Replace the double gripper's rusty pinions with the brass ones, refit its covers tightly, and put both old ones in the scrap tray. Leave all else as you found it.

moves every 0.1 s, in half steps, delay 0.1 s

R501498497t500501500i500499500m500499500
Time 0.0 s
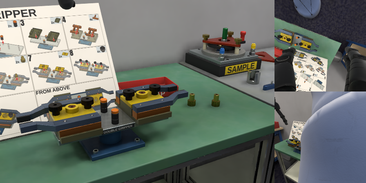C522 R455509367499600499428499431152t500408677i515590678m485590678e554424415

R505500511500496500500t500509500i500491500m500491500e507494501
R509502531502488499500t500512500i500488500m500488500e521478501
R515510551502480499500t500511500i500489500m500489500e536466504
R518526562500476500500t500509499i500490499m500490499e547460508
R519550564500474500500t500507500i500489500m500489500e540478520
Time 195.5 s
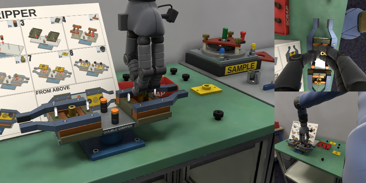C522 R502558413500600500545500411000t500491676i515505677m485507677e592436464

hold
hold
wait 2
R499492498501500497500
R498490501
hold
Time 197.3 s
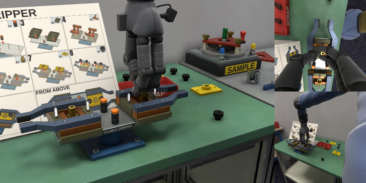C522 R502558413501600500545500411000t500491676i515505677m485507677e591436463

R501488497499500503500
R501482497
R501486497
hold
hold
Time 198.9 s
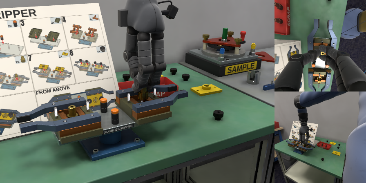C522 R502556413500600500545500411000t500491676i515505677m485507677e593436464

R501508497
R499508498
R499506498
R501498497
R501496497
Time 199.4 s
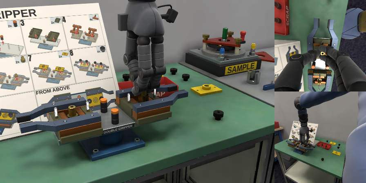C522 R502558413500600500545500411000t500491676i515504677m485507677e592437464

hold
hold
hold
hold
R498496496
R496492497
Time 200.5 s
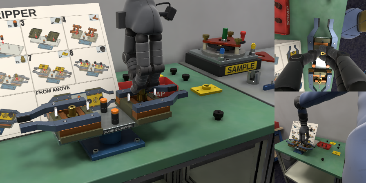C522 R501557413500600500545500410000t500491676i515505677m485507677e592437464

R501506497
R501506497
R501498497
hold
hold
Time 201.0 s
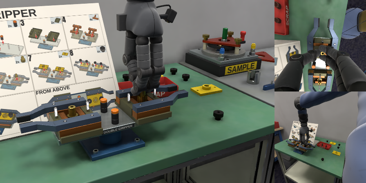C522 R502558413500600500544500410000t500491676i515505677m485507677e591437465

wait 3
Rt500502500m500499500
R501494497
R503490496502500499500
R504488495t500502499m500498500
hold
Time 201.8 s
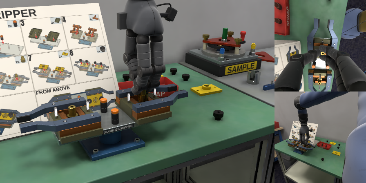C522 R502557413500600500545500410000t500491677i515505677m485508678e592436464

R501500497
R501506497
R501508497
R499506498
R501498497
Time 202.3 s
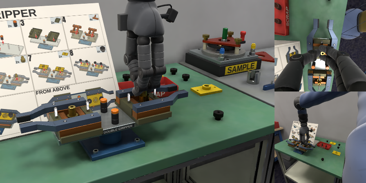C522 R502558413500600500544500410000t500491676i515505677m485507678e591437464

Rt500503499m500497499
Ri500498500
hold
hold
hold
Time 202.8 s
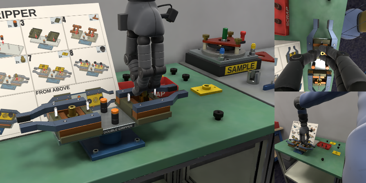C522 R502558413500600500544500410000t500491677i515504678m485507678e592437464

hold
R498494496
R495490496501498502500
R497490495i500499499m500498499
hold
R501500497
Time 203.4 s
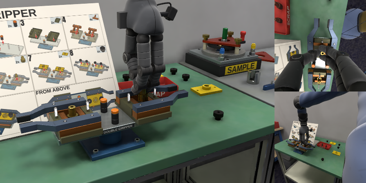C522 R502556413500600500545501411000t500491677i515505678m485507678e592436464

R499506498
R499508498
R499506498
R501498497
hold
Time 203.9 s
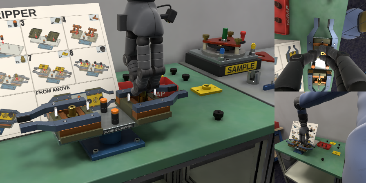C522 R502558413500600500545500411000t500491676i515505677m485507678e591437464

hold
hold
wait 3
R499494498
R500490500
R501490502500502500500
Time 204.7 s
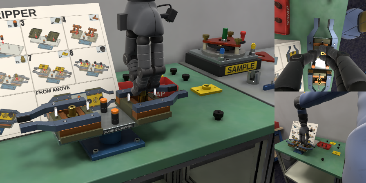C522 R502557413500600500545500411000t500491676i515505677m485507678e592437464

hold
R501500497
R501504497
R501506497
R499506498
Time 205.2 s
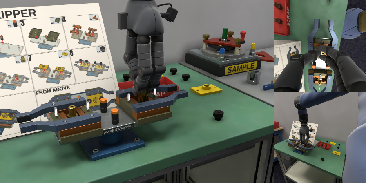C522 R502558414500600500544500410000t500491676i515505677m485507678e592438465

R499508498
R501496497i500498500
Rm500498499
Ri500499500
hold
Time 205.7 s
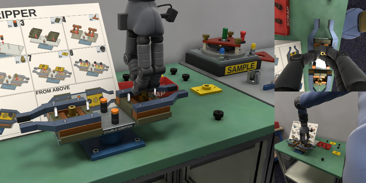C522 R502558414500600500544500410000t500491676i515504677m485506678e592438465

hold
hold
R501490497
R501482497499500498500
R499484498
hold
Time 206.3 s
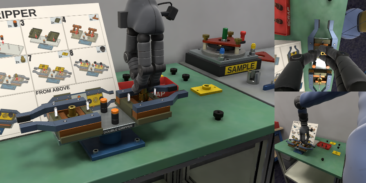C522 R502556414500600500545500410000t500491676i515504677m485506678e592437465

hold
R500498496
hold
hold
R497500499
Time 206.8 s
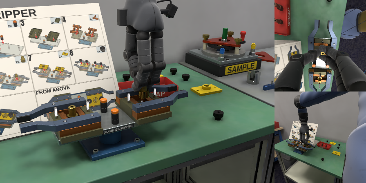C522 R502555413500600500545500410000t500491676i515504677m485506678e592437465

R494502501501498502500
R493504499
R496504497500500500500
hold
hold
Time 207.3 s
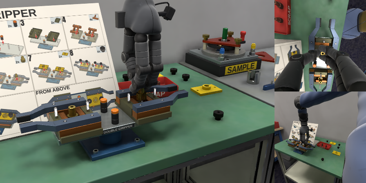C522 R501557414500600500545500411000t500491676i515504677m485506678e592438465

hold
R501498497
R501500497
R501502497
R501504497
R501504497
R501504497
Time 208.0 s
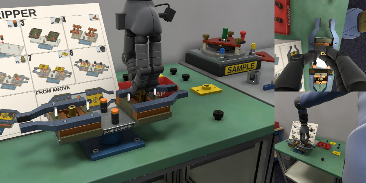C522 R501558414500600500545500411000t500491676i515504677m485506678e591438465

R500504496
R500506496
R502506495
R503504496
R503502496
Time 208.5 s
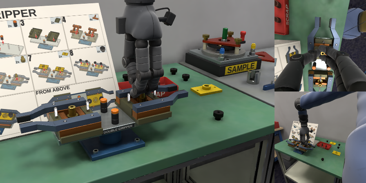C522 R501560414500600500545500411000t500491676i515504677m485506678e591439466

R503504496
R500502496
hold
hold
R501498497
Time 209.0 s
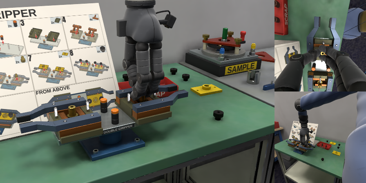C522 R502561414500600500545500411000t500491676i515504677m485506677e590440466

hold
R502496495t500502499i500500499m500499500
R503494492t500497499i500505500m500504500
R504494491t500492500i500511501m500509501
R504494491t500490500i500513501m500511500
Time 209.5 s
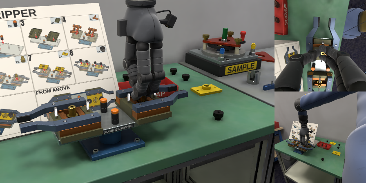C522 R502561413500600500545500411000t500488676i515506677m485508677e591440466

Ri500513502m500511501
Ri500511501m500509501
R501498497i500503500m500503500
hold
Ri500498500m500498500
R501490497
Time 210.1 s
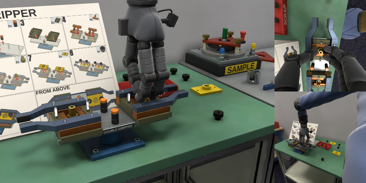C522 R502560412500600500545500411016t500481676i515519678m485519678e591440466

R501476497e509486495
R499464498i500499500
R498456496
R500464496
R499482498
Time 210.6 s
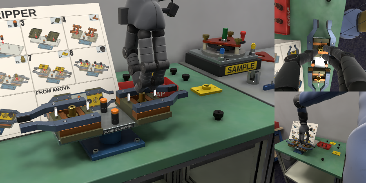C522 R502552412500600500545500411014t500481676i515518678m485517678e594435464

hold
hold
R500498496
hold
hold
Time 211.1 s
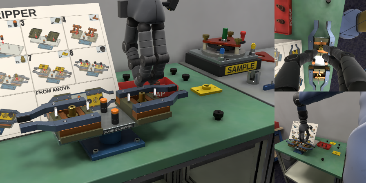C522 R502552412500600500545500411014t500481676i515518678m485517678e594435464

hold
R500498496
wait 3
Rt500497502i500504501m500504501
Rt500479507i500521506m500521506
Rt500453507i500547506m500547506
Rt500442501i500557501m500558501
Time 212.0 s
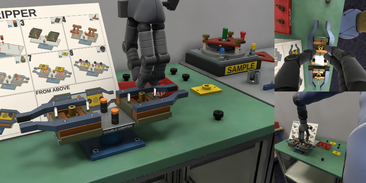C522 R502551412500600500545500411052t500462683i515536684m485536684e594435464

Rt500450495i500553495m500554495
Rt500470493i500534493m500534493
Rt500482494
Rt500491497
hold
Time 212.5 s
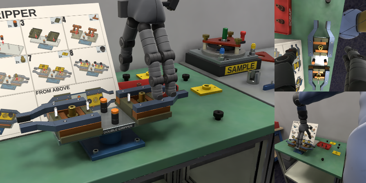C522 R502551412500600500545500411152t500408677i515590678m485590679e594435464

Rt500501500i500500499m500500499
R508496507t500511501i500491500m500491500
R521494523t500513500i500488500m500488500
R536494544t500511500i500488500m500488500e551502525
R551496564t500508499i500489499m500489499e570500532
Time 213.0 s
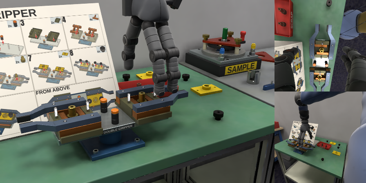C522 R507551418500600500545500411136t500419677i515579678m485579679e600435467

R564496582t500507500i500489500m500489500
R575496594t500506500i500489500m500489500
R579498597t500506500i500488500m500488500e601514540
R578496600t500507500i500488500m500489500e602512533
R578500600t500508500i500488500m500489500e602516529
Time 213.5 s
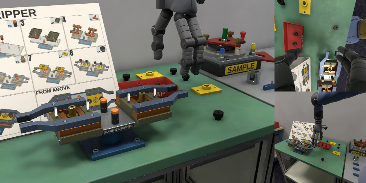C522 R524551440499600499545500411113t500428677i515563678m485563678e621436475

R577506598t500508500i500488500m500488500e597522527
R577516598t500509500i500488500m500488500e590530526
R575526594t500509500i500488495m500488496e584536524
R568544584t500509500i500488489m500488490e571542524
R556556570t500509500i500487483m500488484e553546525
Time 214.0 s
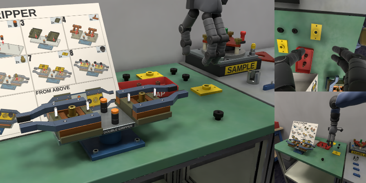C522 R545556467499600499545500411082t500441677i515545676m485546676e648443483

R540564547t500509500i500489487m500489486e530544523
R524566528t500511494i500490492m500490491e514540520
R512560514t500512489i500490497m500489496
R505550504t500512485i500494499m500491499
R504530498t500513487i500495500m500495500
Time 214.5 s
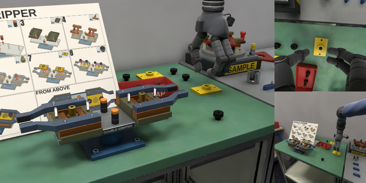C522 R553575478500600499545500411044t500460667i515527660m485527660e656455489

Rt500510491m500497500
R500498496t500508496i500498500m500499500
Rt500505499
Rt500505500
Rt500504500
